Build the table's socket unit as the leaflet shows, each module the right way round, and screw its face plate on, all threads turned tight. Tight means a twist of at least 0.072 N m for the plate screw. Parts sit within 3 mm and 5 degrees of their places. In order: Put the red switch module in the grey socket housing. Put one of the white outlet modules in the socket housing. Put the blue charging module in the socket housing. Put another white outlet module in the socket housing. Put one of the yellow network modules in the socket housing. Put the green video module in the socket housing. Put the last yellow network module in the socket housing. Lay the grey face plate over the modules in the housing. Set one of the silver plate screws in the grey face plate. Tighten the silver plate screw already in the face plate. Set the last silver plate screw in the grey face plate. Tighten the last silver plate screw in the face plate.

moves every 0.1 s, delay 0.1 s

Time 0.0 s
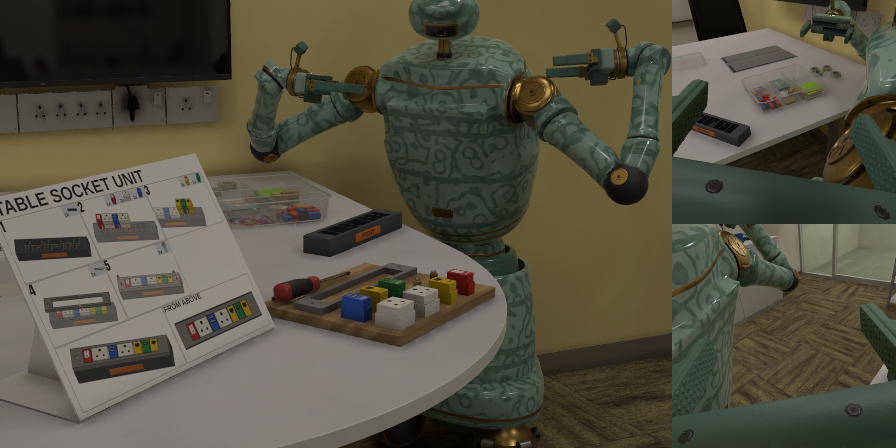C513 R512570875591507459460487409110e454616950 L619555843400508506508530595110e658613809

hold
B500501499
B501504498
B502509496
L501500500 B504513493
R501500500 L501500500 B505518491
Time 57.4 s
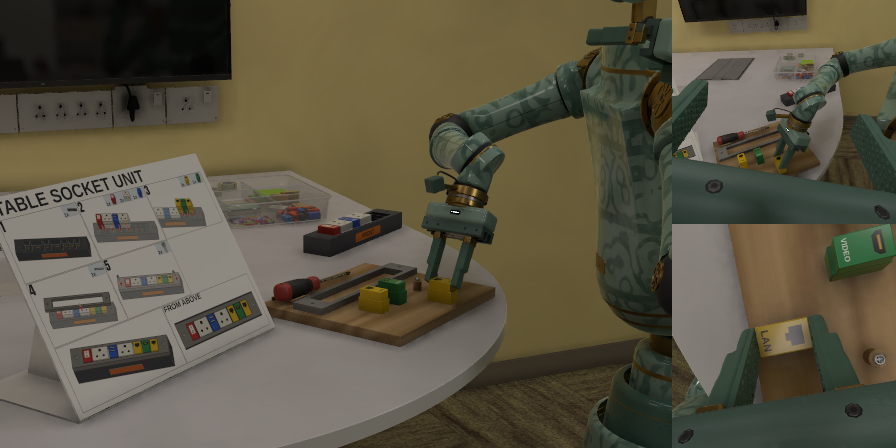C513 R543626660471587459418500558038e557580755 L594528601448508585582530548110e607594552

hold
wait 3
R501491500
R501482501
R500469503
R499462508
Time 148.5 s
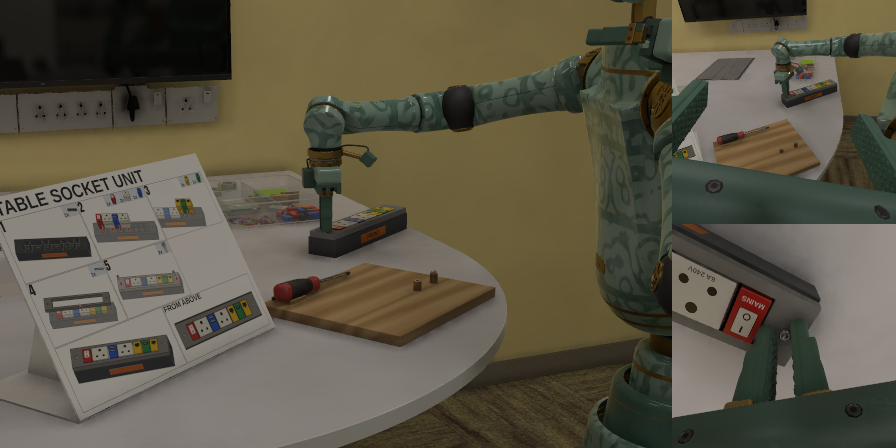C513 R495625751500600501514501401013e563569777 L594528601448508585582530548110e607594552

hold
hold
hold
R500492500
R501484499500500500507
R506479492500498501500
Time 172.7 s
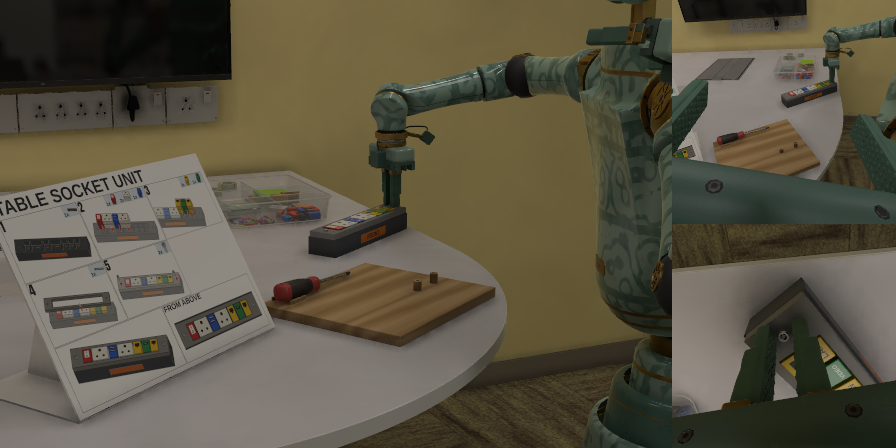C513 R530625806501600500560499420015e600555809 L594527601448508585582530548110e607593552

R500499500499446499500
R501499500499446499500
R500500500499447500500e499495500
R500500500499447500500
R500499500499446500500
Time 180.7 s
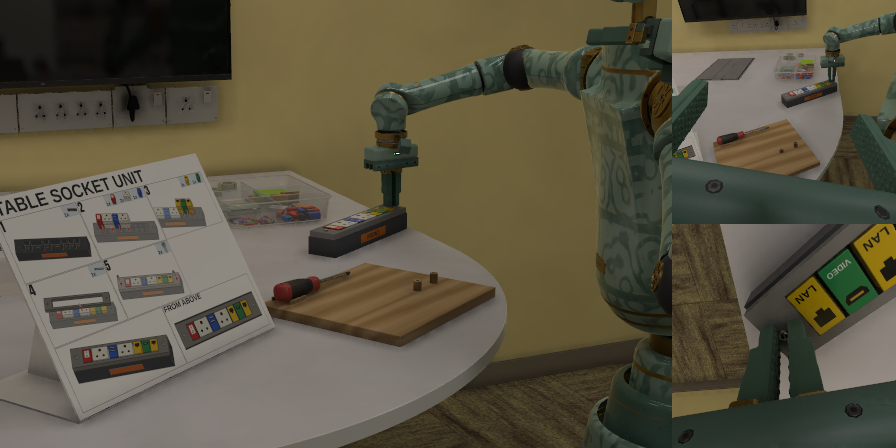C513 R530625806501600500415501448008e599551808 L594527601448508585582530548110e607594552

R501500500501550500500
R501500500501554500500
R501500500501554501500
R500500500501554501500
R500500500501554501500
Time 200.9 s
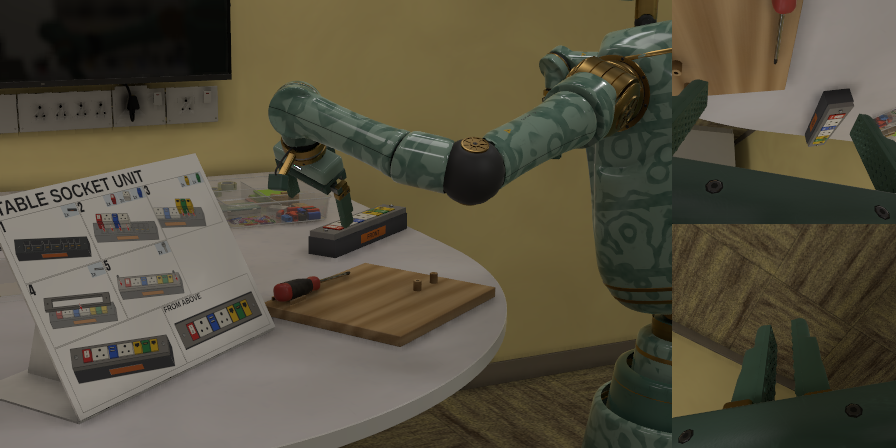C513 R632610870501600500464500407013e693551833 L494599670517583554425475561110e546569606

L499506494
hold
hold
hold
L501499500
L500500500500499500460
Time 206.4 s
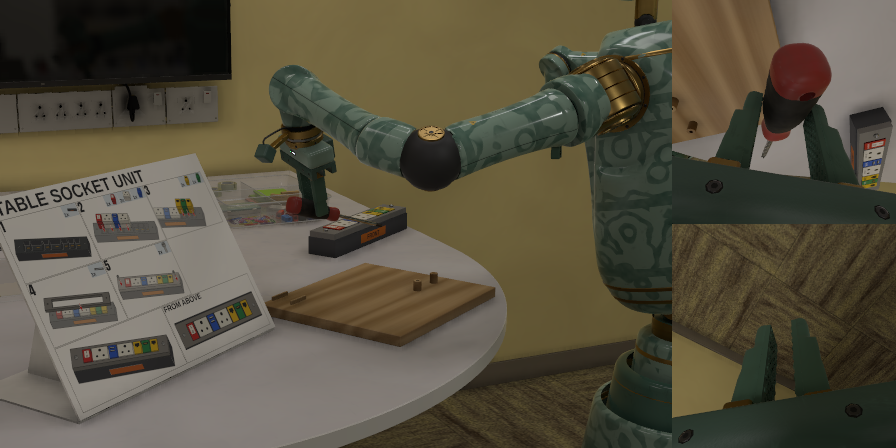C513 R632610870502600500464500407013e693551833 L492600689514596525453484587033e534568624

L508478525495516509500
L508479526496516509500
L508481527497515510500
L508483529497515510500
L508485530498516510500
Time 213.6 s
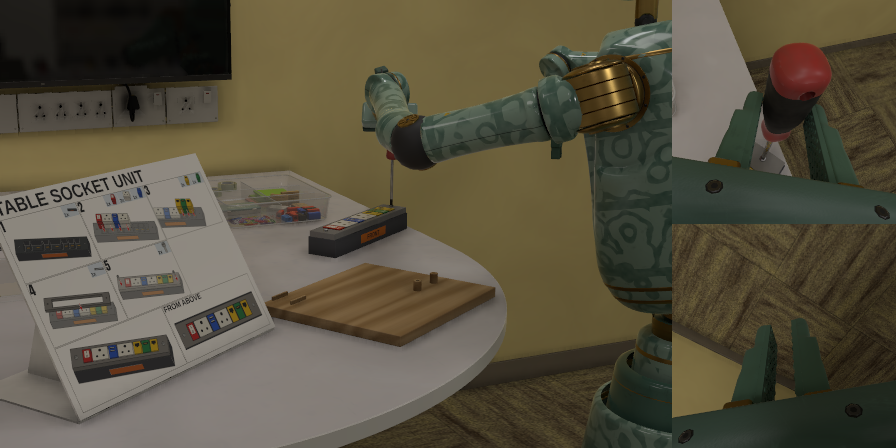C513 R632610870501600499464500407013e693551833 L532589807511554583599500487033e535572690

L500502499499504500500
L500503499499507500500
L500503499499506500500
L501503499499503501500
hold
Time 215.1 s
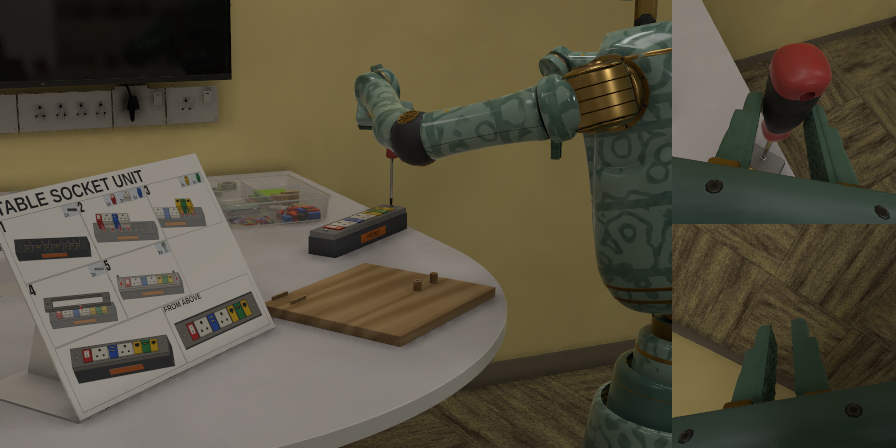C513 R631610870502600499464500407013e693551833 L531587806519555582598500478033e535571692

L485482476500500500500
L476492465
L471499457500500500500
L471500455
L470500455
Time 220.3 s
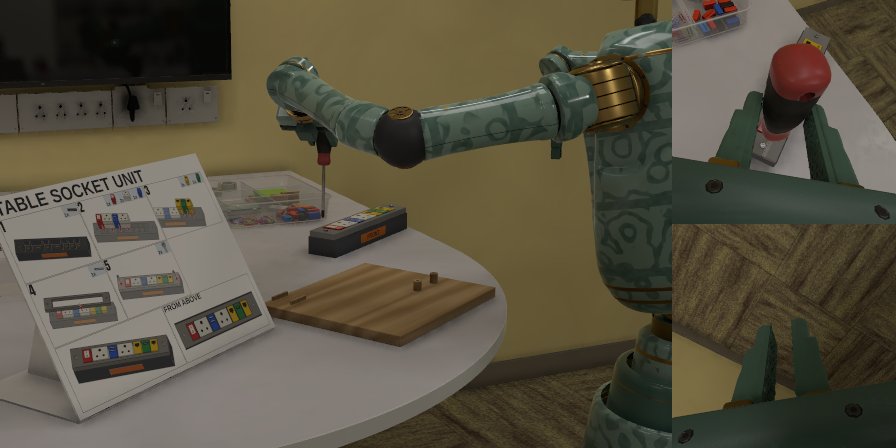C513 R632610870501600499464500407013e693551833 L495582746522560577596499473033e526564648

L496500480491484500500
L495502480491484499500
L495502479491484499500
L496501479492484499500
L497501479492484498500
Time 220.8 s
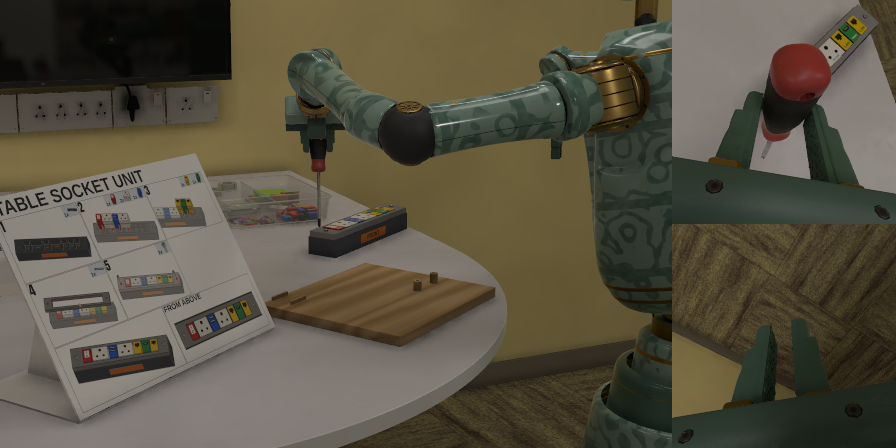C513 R632610870501600499464500407013e693551833 L492583736500572569600497502033e527560637

L496501479491484497500
L496501479491484496500
L497502480492484496500
L497501479492484496500
L497501479492484496500
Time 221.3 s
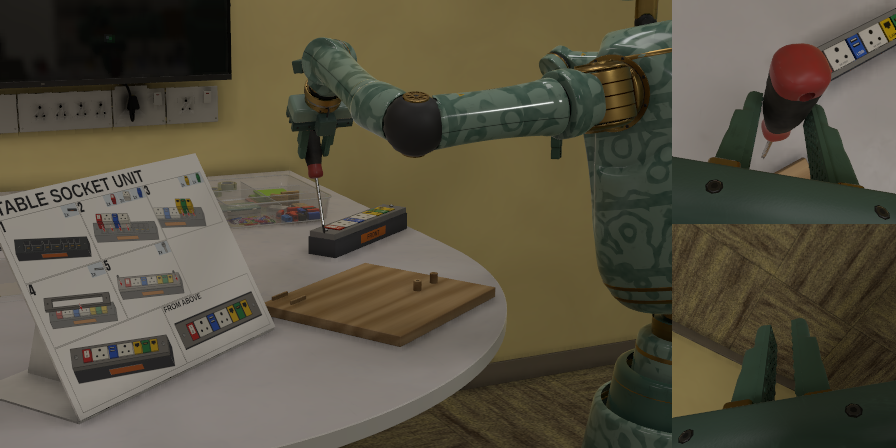C513 R632610870501600499464500407013e693551833 L490584725486582555595495532033e529556631

L497500479493484495500
L498502479493484494500
L498501479493484494500
L499501479493484494500
L499501479494484493500
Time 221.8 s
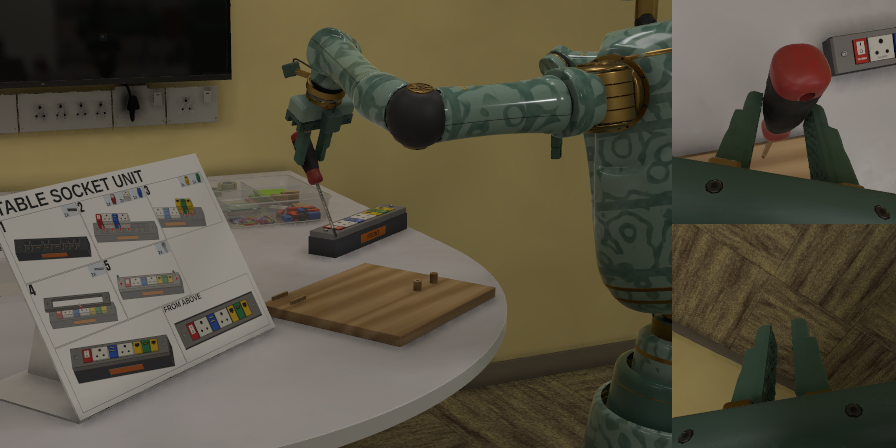C513 R632610870501600500464500407013e693551833 L488585714480590538580493559033e529553629

L499501479494484493500
L499502479495484492500
L499502480495484492500
L499503480496484492500
L500504480496484492500
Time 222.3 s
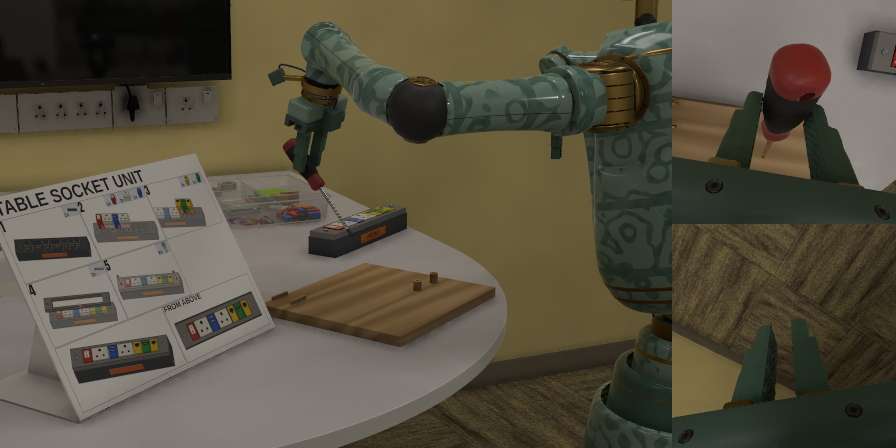C513 R632610870501600499464500407013e693551833 L487586703483596523558490581033e530550628

L500505480497484492500
L500506481497484491500
L500507482498484491500
L500508483499484491500
L500509483499484491500
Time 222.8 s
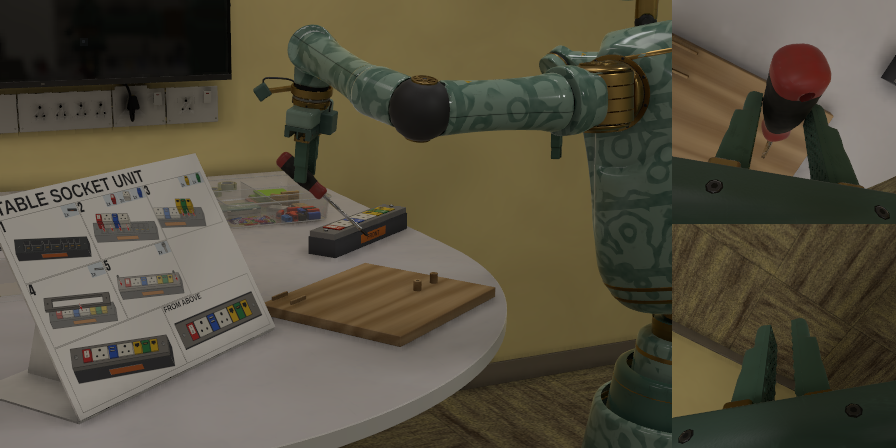C513 R632610870501600499464500407013e693551833 L487589693493599514530488595033e530550626

L500510484499484491500
L501511485500484491500
L501511486501484491500
L501511487501484492500
L500512488501484492500
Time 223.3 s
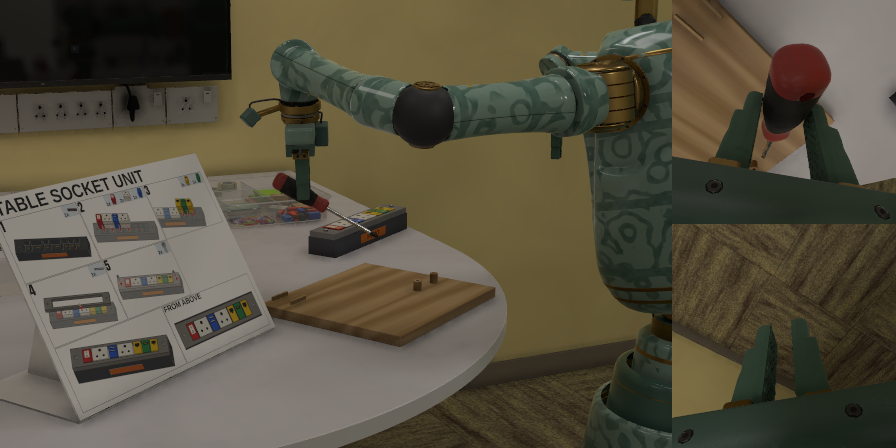C513 R632610870501600499464500407013e693551833 L487595685506599514499486599033e532552624

L500513488502484491500
L500514489503484491500
L500514489504484492500
L500513490504484493500
L500513490505484493500
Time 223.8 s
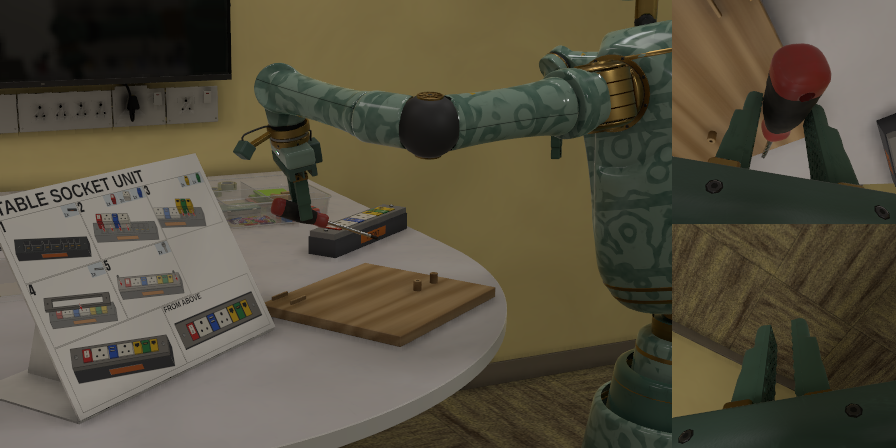C513 R632610870501600499464500407013e693551833 L487602679516597521468485593033e533556621

L500513490505484493500
L500513491506484493500
L500513491506484493500
L499513490506484493500
L499513491507484494500
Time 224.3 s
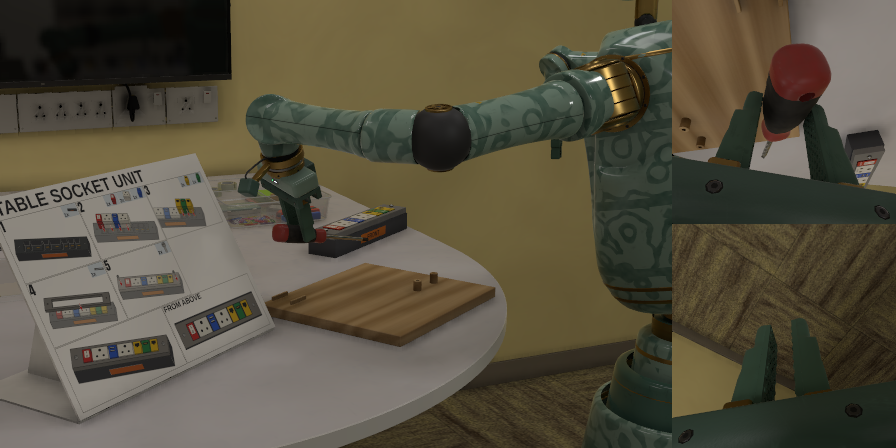C513 R632610870501600499464500407013e693551833 L487610675520591535440483578033e537559616

L498514491507484495500
L498515492506486496500
L499522492504492498500
L500527493502497499500
L500527496
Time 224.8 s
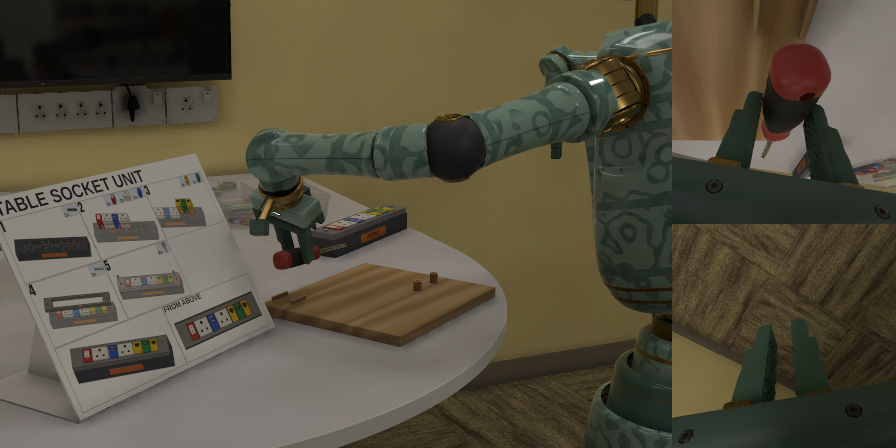C513 R632610870501600499464500407013e693551833 L486619670517585549421482559033e540562611

L500522498
L501516499
L501511500
L500506500
hold
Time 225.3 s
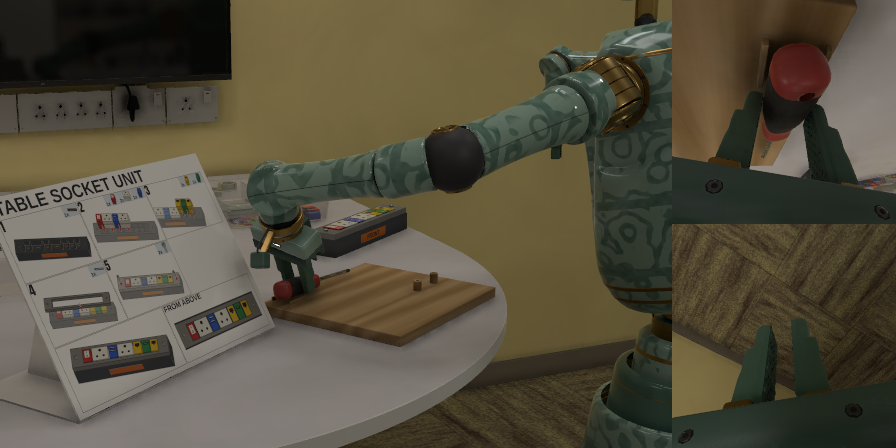C513 R632610870501600500464500407013e693551833 L486630669518585550421482558033e540566613

hold
hold
R500499500500500500535 L500500499500500500515
hold
hold
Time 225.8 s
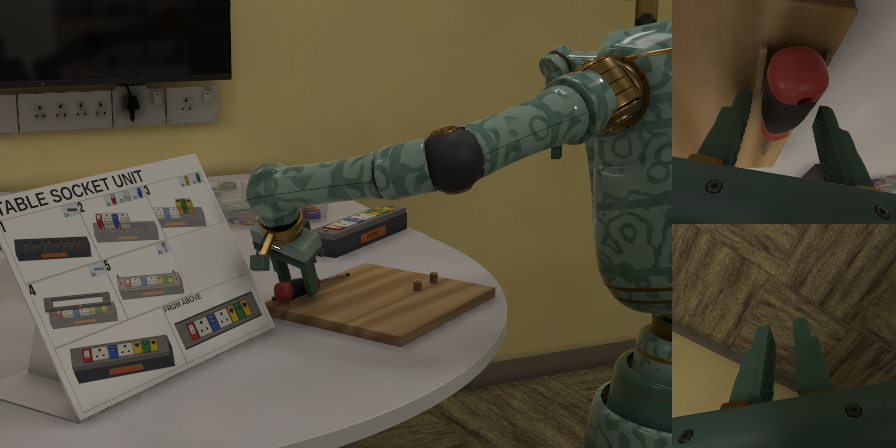C513 R632610870501600499464500407031e693551833 L485630669518585550421482558048e540566613

hold
L501495500
L502487499
L505475498
L509463497
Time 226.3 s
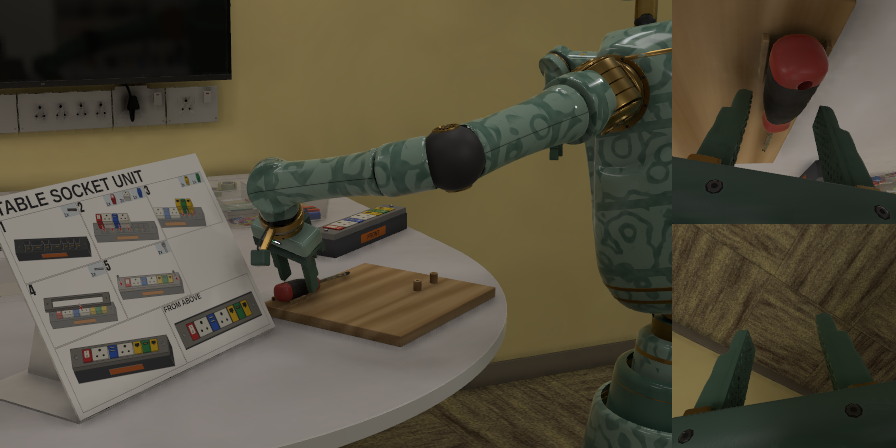C513 R631610870501600499464500407048e692551833 L486627669518585550421482558048e541565612

L514457496500500504500
L521455497501500510500
L527456499501500514500
L531456500502500517500
L529464500502500515500
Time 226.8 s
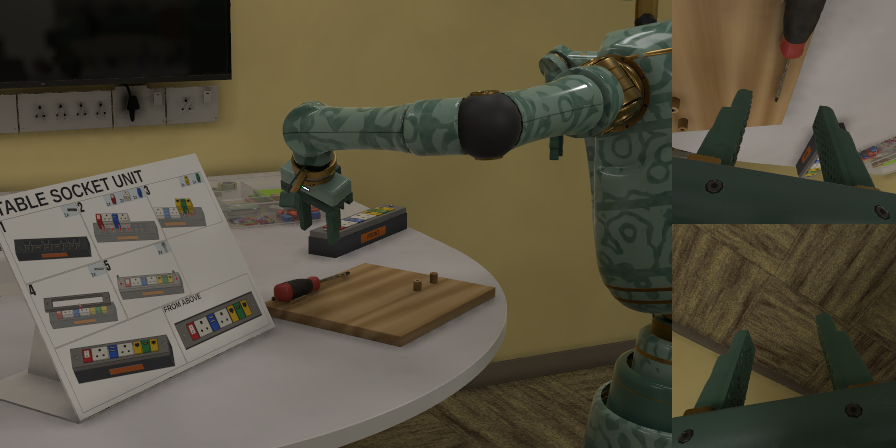C513 R632610870501600499464500407048e692551833 L496605668504587550424470558048e550552599

L522474500502501511500
R500500499 L512485501501501506500e516489491
L504493501e505499497
L501498500
hold
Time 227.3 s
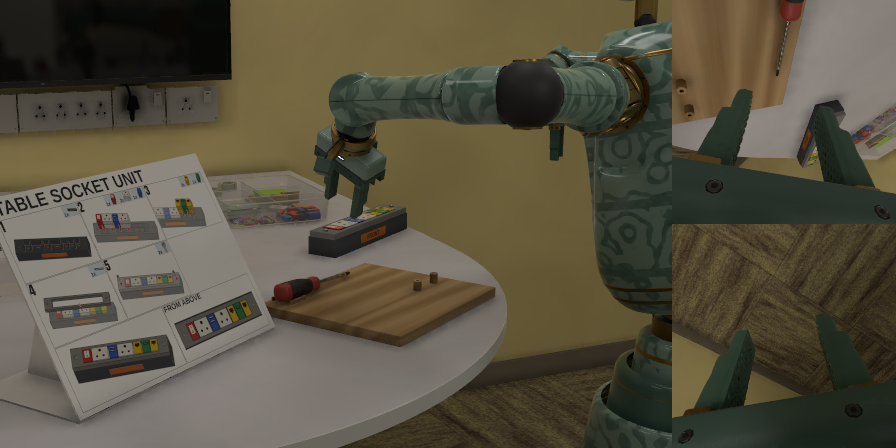C513 R632610870501600499464500407048e693551833 L503595668492585551430458558048e562541591

hold
hold
hold
L500500499
hold
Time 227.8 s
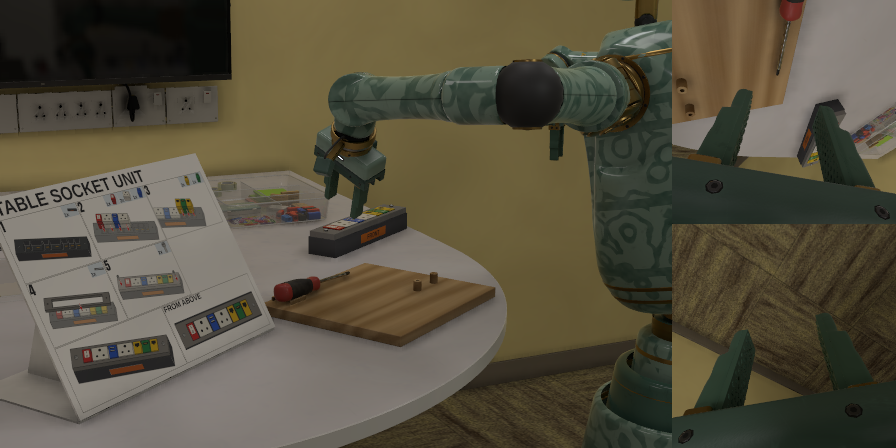C513 R632610870501600499464500407048e693551833 L504595668492585552430458558048e562541591

hold
hold
hold
hold
hold
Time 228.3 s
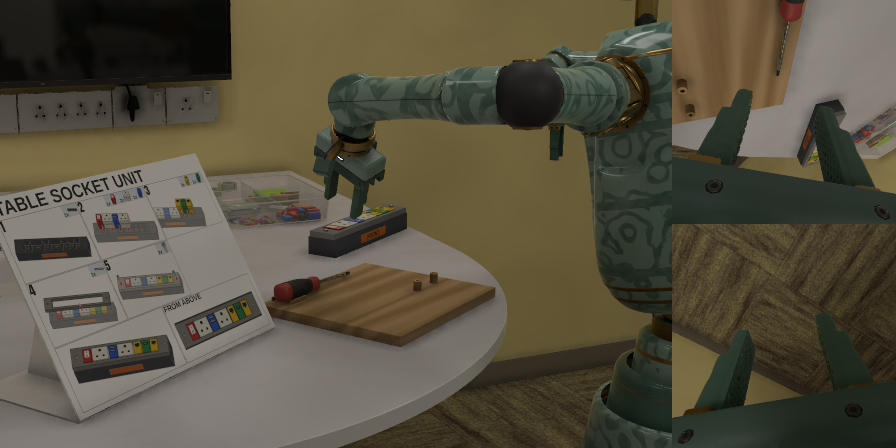C513 R632610870501600499464500407048e693551833 L503595667492585552430458558048e562541591

done
